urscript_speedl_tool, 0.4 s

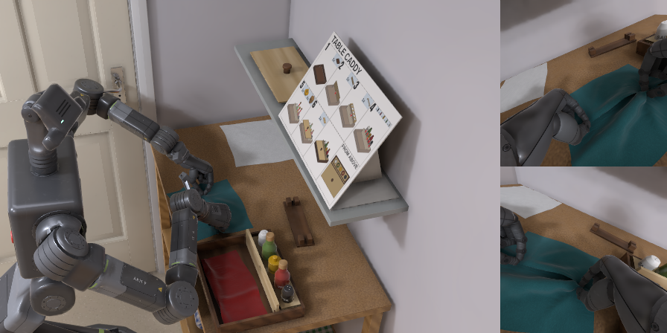R -79 1455 1455, -10 95 29, 96 1 28, 0, tips 16 40 122, 17 54 123, 7 45 63, -10 42 56, -22 42 51. L -124 1457 1602, 8 95 -30, -96 -1 -28, 0, tips 17 -42 121, 17 -52 122, 6 -45 62, -10 -42 56, -22 -42 51. Base. Camera 1468, 1 64 77, 100 -2 0

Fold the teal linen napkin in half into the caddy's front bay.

speedl(in_tool([0.001, -0.002, -0.002, 0.00, 0.00, 0.00]), a=5) # right
rq_move(254) # right
set_thumb([0.000, 0.006, -0.001]) # right
set_index([-0.001, -0.006, -0.001]) # right
set_middle([0.000, 0.000, 0.000]) # right
set_ring([0.001, 0.002, 0.000]) # right
set_little([0.000, 0.000, 0.000]) # right
speedl(in_tool([-0.002, 0.000, -0.006, 0.00, 0.00, 0.00]), a=5) # left
rq_move(255) # left
set_thumb([0.000, -0.014, -0.002]) # left
set_index([0.002, 0.012, -0.002]) # left
set_middle([0.000, 0.000, 0.000]) # left
set_ring([0.000, 0.000, 0.000]) # left
set_little([0.000, 0.000, 0.000]) # left
set_base([0.000, 0.000, 0.000])
